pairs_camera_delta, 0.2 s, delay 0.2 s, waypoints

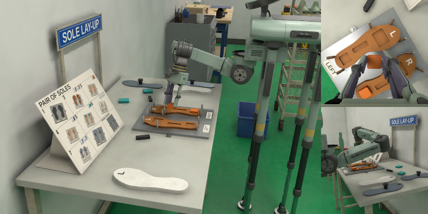R 53 -24 1559, -22 96 18, -72 -28 64, 37. Base. Camera 712, 1 -92 -40

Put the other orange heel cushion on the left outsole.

position x=+62 y=+34 z=-46 rotation rx=-2.8 ry=-23.1 rz=-5.8 grip=-10 | base forward=+0 left=+0 turn_left=+0.0
